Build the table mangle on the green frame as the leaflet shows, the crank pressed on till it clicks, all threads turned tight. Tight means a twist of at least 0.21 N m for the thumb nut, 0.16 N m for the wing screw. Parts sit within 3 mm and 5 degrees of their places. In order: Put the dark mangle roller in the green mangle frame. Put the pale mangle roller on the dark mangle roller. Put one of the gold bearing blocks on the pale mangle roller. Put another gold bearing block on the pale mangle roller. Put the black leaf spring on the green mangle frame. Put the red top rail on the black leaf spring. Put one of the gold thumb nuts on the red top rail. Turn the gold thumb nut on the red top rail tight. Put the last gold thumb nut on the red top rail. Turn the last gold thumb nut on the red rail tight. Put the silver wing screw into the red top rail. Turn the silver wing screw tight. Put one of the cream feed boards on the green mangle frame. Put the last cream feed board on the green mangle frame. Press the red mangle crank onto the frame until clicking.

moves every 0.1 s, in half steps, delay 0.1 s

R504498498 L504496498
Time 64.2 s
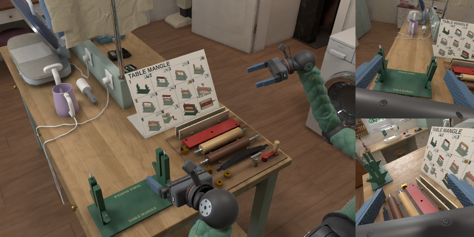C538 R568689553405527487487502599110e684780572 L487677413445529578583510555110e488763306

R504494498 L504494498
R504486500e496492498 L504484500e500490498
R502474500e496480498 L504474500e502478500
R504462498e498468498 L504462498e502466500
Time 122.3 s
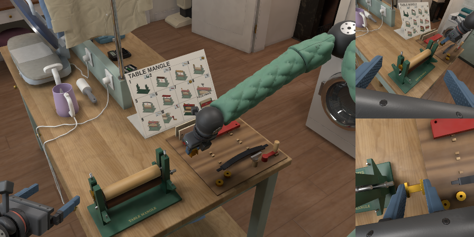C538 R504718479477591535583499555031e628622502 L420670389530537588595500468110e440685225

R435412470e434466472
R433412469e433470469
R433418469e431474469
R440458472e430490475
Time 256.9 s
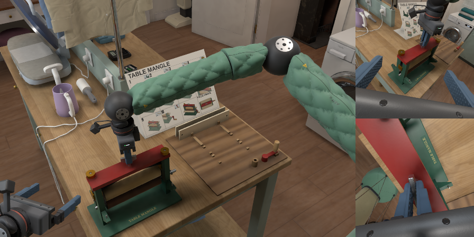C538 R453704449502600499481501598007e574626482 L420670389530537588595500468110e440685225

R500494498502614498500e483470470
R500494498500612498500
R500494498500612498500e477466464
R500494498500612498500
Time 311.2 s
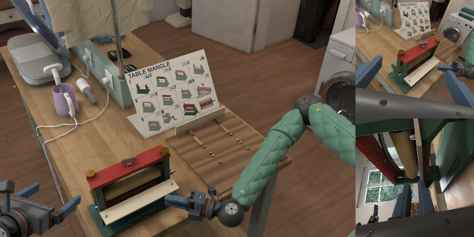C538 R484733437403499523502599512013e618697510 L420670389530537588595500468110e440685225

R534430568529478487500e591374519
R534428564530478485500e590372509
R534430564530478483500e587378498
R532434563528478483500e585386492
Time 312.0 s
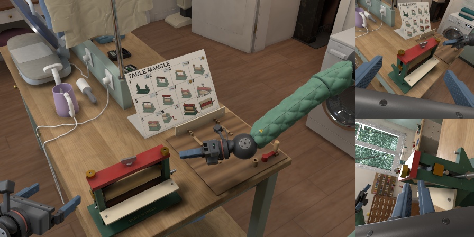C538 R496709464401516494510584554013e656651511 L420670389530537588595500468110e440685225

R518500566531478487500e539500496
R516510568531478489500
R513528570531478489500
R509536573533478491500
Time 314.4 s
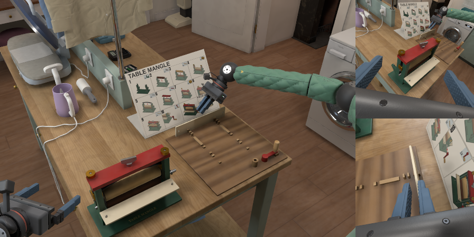C538 R516737559440570461445501584013e657686513 L420670389530537588595500468110e440686225

hold
hold
R504496498
hold
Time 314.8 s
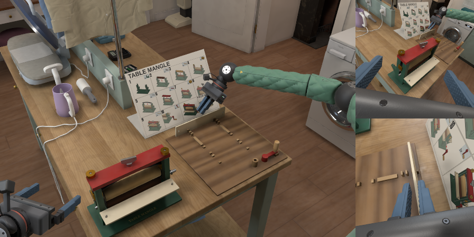C538 R516738560441571461445500584013e656687513 L420670389530537588595500468110e440686225

hold
R504498498
hold
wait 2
R504522500
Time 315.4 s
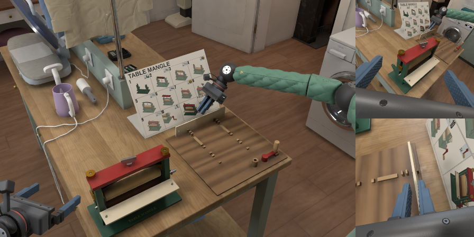C538 R517738559441571461445501584013e657687513 L420670389530537588595500468110e440686225

R504548500502500500500
R504556500
R504546500
R504528500
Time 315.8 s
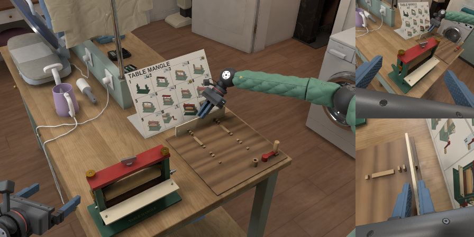C538 R517746560441571461445500584013e656690513 L420670389530537588595500468110e440686225

R504512498
hold
hold
R502498500500500500487
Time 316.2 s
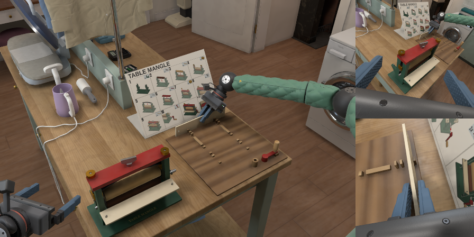C538 R517750560441571461445500584013e656692513 L420670389530537588595500468110e440686225

hold
hold
hold
R504496498
R504488498
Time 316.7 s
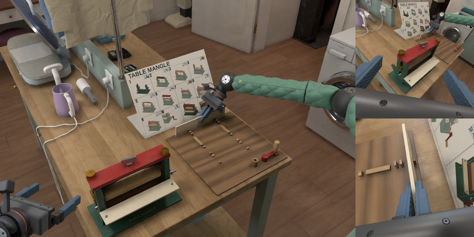C538 R517750560441571461445500584005e656692513 L420670389530537588595500468110e440686225

R504474498
R502444500
R502416500e487464505
R502400498e492458503
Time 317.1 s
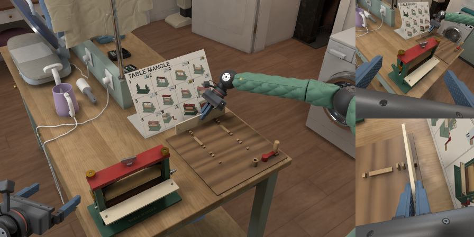C538 R517745560441571461445500584005e656690513 L420670390530537588595500468110e440686225

R504406498e490462503
R502440498
hold
hold
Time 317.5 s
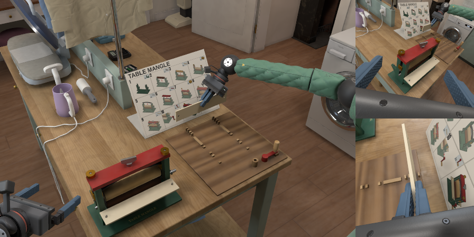C538 R517727560441571462445500584005e658682514 L420670389530537588595500468110e440686225

hold
R475500465487500493500
R448500433473500483500
R430502413466500479500
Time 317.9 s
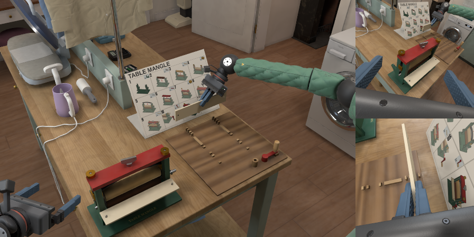C538 R515728558442571459445504584005e656682514 L420670390530537588595500468110e440686225

R434502419466500479500
R432504415464500478500e402510498
R436502419466500481500e406506495
R436500417466500481500e402512492
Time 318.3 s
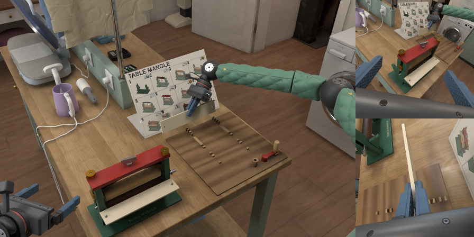C538 R501729540453567442448533579005e640683514 L420671389530537588595500468110e440686225

R434500417466500479500e397524488
R434500419466500479500e397530484
R433500421468500481500e403524481
R434500419468500481500
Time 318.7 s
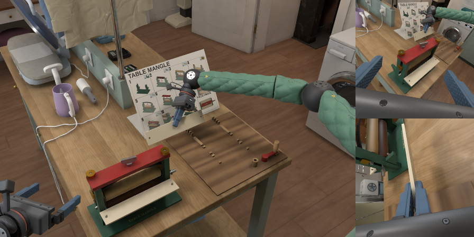C538 R486729523463558427456558568005e623685512 L420670389530537588595500468110e440685225

R433498421468500479500
R434498419466500479500
R435498421466500481500
R435498421466500481500
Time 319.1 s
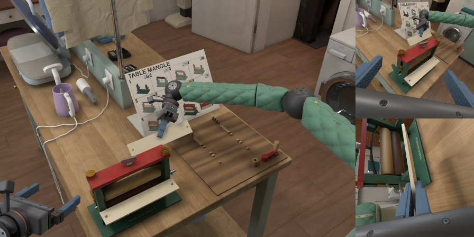C538 R472730506472544415467579552005e606690507 L420670389530537588595500468110e440686225

R432496419466500481500e398538456
R431498421466500479500e400536450
R431496421466500479500e401538446
R433498421466502479500
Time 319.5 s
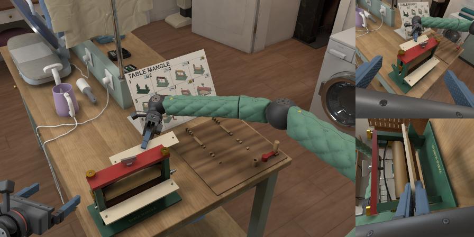C538 R457730489477526406480593530005e590697500 L420670389530537588595500468110e440686225

R435496423468502481500
R443500424470500483500
R459504428473500485500
R488508437483500490500
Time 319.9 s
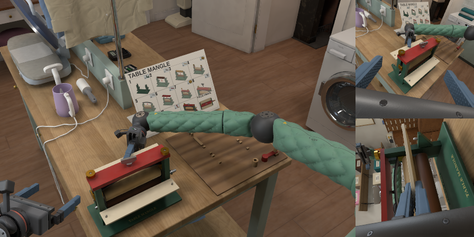C538 R443731473479507402495600508005e576705491 L420670389530537588595500468110e440686225

R511512447492500495500
R517506471
R511502489
hold
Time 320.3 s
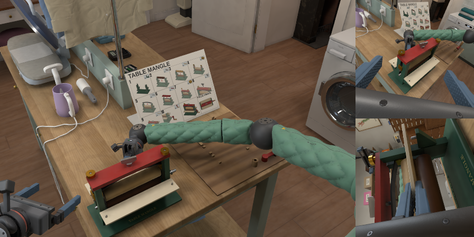C538 R442733462479500402500600500005e577710490 L420670389530537588595500468110e440685225

hold
R502504500
R504510500
R506518501e478510482
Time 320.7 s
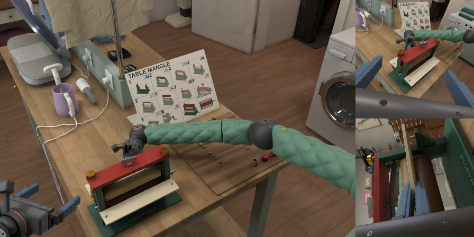C538 R442734462480500402500600500005e577710490 L420670389530537588595500468110e440685225

R506522501e478508482
R506524501
hold
hold
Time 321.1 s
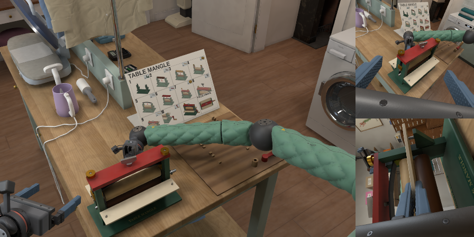C538 R442734462480498402501600498005e575711489 L421670389530537588595500468110e440685225

hold
R506506501
R506488501
R506470501
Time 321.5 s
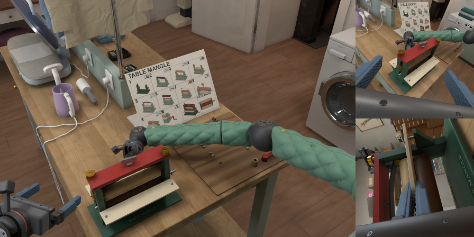C538 R442734462480498402501600498005e575711489 L420671389530537588595500468110e440685226

R506456499
R506464497
hold
R504494498
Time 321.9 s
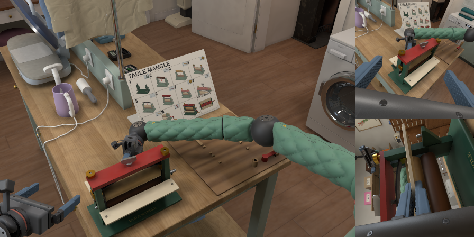C538 R443729463479500402500600500005e578707492 L420670390530537588595500468110e440685225

hold
hold
hold
R504506498
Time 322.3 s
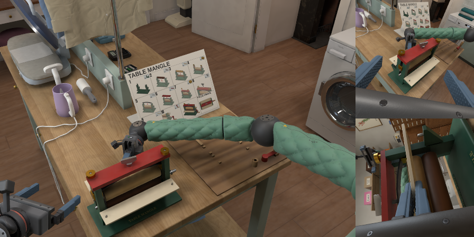C538 R443729463480500402500600500005e577707491 L420670389530537588595500468110e440685225

R504514498
R504518498
R502516498
R502510498
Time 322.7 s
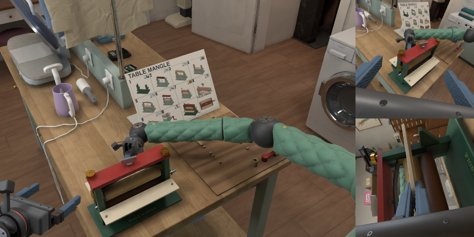C538 R443732463480500402500600500005e577709491 L420670389530537588595500468110e440685225

hold
hold
hold
hold
R506496497
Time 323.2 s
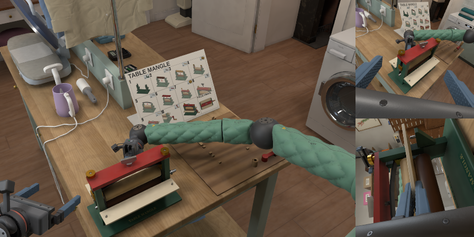C538 R443733462480500402500600500005e577710490 L420670389530537588595500468110e440685225

R509496495
R509498493
R509498491
hold
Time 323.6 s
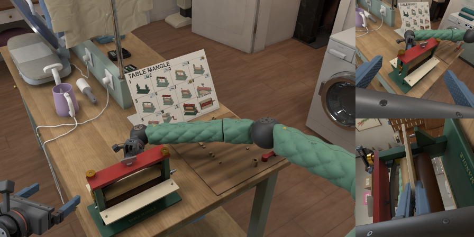C538 R443733462479500402500600500005e578710491 L420670390530537588595500468110e440685225

R507496489500500500500
hold
hold
R505498494
R502500498
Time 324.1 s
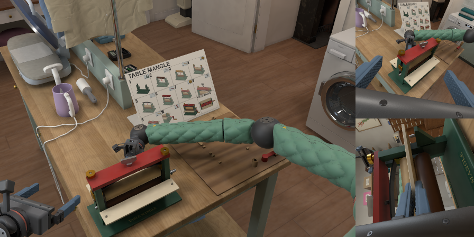C538 R443733462479500402500600500005e578710491 L420670390530537588595500468110e440686225

R500502500
R498508502
R500516504
R502522502
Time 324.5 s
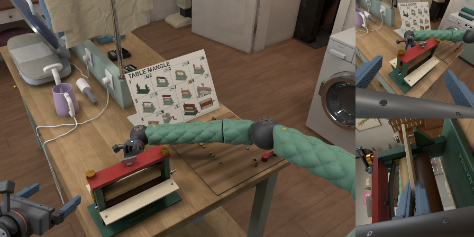C538 R443734462479500402500600500005e577710490 L420670389530537588595500468110e440685225

hold
R504500498
R504498498
hold
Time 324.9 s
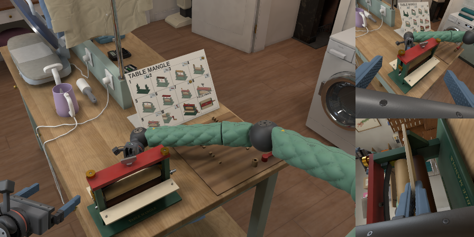C538 R443738463479500402500600500005e576712489 L420670389530537588595500468110e440685225

R504498498500500500510
R502498498500500500508
hold
hold
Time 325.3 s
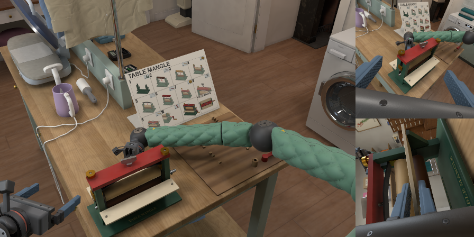C538 R443738463479500402500600500015e576712489 L420670389530537588595500468110e440685225

R505496507
R516496544
R526494583502500500524e471486487
R542490601506496499500
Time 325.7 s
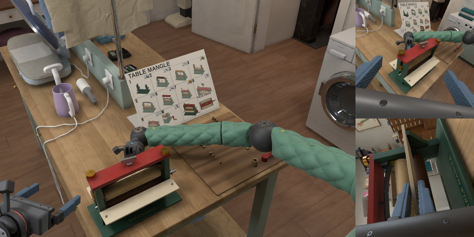C538 R443738466479500402500600500013e576712489 L420670389530537588595500468110e440685225

R555482594512490497500
R569476575522484496500
R579468558529480495500
R582466544531478493500
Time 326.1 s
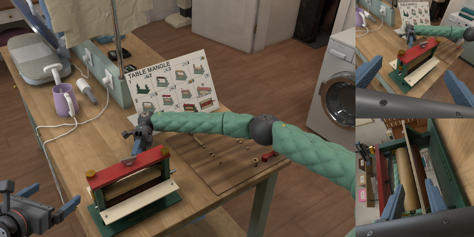C538 R453736486485509401502600509037e577704492 L420670390530537588595500468110e440686225

R581470536531476493500
R581474530531476493500e509440515
R584482526531478493500
R584486520531478493500
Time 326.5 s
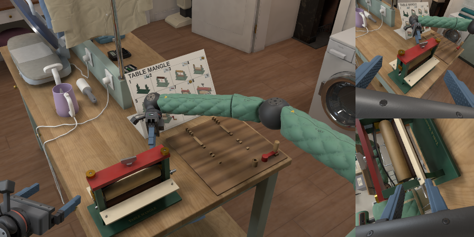C538 R470730494502531405503595531037e585691499 L420670389530537588595500468110e440686225

R587490516531476493500
R589494513531476493500
R591498511531478493500e539452516
R592502507531478493500e539454514
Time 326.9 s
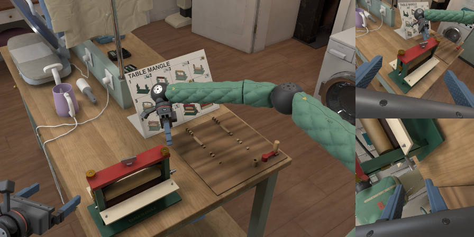C538 R487728498519551416501586552037e597679505 L420670389530537588595500468110e440686225

R594506505531478493500e543456512
R592508505531478493500
R592506505531478493500
R594506503531476493500
